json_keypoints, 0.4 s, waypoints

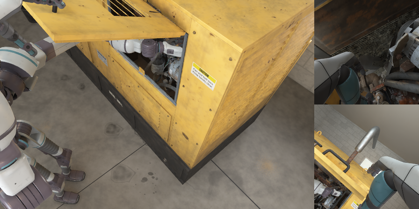R 442 -79 1861, 40 46 -79, 40 69 60, 119, tips 21 -14 152, 30 130 154, 6 130 155. L 887 592 1267, 61 79 -9, -80 60 -5, 39, tips 22 -18 144, 22 -99 145, 8 -54 93. Camera 771 -579 2274, -2 57 -82, 100 9 4
{"right": {"points": [394.8, -135.2, 1956.1, 414.5, -127.2, 1819.0, 470.2, -31.6, 1903.0], "thumb": [21.3, -13.6, 151.9], "index": [29.9, 129.6, 153.6], "middle": [5.7, 130.3, 154.5]}, "left": {"points": [814.7, 497.5, 1277.9, 864.1, 610.1, 1265.7, 910.7, 574.7, 1268.9], "thumb": [22.2, -17.6, 144.0], "index": [22.2, -98.7, 145.4], "middle": [8.2, -54.4, 93.0]}}

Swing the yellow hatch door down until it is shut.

{"right": {"points": [390.3, -138.3, 1957.9, 410.1, -130.4, 1820.9, 465.7, -34.7, 1905.0], "thumb": [21.2, -13.5, 151.9]}, "left": {"points": [784.0, 488.1, 1266.4, 840.8, 596.8, 1245.6, 889.2, 552.8, 1251.5], "thumb": [21.1, -11.2, 152.4], "index": [21.6, -105.2, 154.0], "middle": [8.1, -54.4, 93.1]}}
